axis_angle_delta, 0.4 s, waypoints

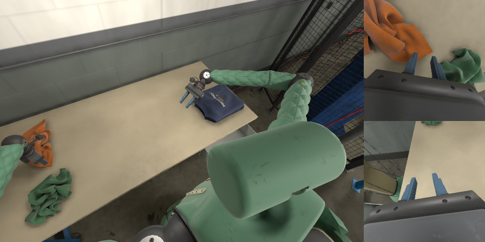R 606 -254 1057, -12 81 -58, 99 15 0, 40. L 808 571 861, 0 0 -100, -92 -40 0, 34. Base. Camera 118 198 1828, 42 -39 -82, -58 -81 9

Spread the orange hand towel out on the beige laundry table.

right position: 0.0 0.0 0.0
left position: 0.3 0.2 -4.0; rotation: 0.85 -0.51 0.08 0.4
